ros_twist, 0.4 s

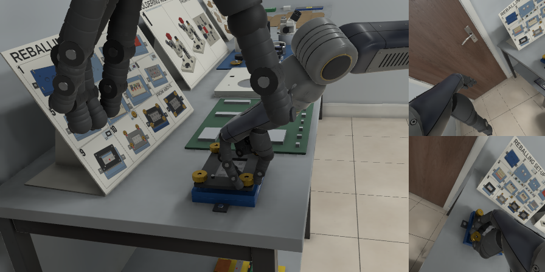R 404 -45 47, 0 0 -100, 98 -17 0, 10, tips 8 32 123, 27 55 125, 4 61 124, -10 41 58, -21 41 52. L 362 291 302, 0 0 -100, -100 0 0, 96, tips 15 12 123, 21 -106 124, 4 -106 125, -13 -107 122, -28 -104 102. Base. Camera 272 520 390, 30 -86 -41, -95 -29 -9

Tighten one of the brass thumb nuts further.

right_twist: {linear: {x: 0.000, y: 0.000, z: 0.001}, angular: {x: 0.01, y: -0.01, z: -0.02}}
right_gripper: {position: 0.016}
right_thumb: {thumb_x: -0.042, thumb_y: -0.101, thumb_z: 0.041}
right_index: {index_x: 0.022, index_y: 0.062, index_z: 0.028}
right_middle: {middle_x: -0.004, middle_y: 0.051, middle_z: 0.021}
right_ring: {ring_x: 0.003, ring_y: -0.003, ring_z: 0.004}
right_little: {little_x: -0.001, little_y: -0.003, little_z: 0.004}
left_twist: {linear: {x: 0.000, y: 0.000, z: 0.000}, angular: {x: 0.00, y: 0.00, z: 0.00}}
left_gripper: {position: 0.096}
left_thumb: {thumb_x: 0.000, thumb_y: 0.000, thumb_z: 0.000}
left_index: {index_x: 0.000, index_y: 0.000, index_z: 0.000}
left_middle: {middle_x: 0.000, middle_y: 0.000, middle_z: 0.000}
left_ring: {ring_x: 0.000, ring_y: 0.000, ring_z: 0.000}
left_little: {little_x: 0.000, little_y: 0.000, little_z: 0.000}
cmd_vel: {linear: {x: 0.000, y: 0.000}, angular: {z: 0.000}}
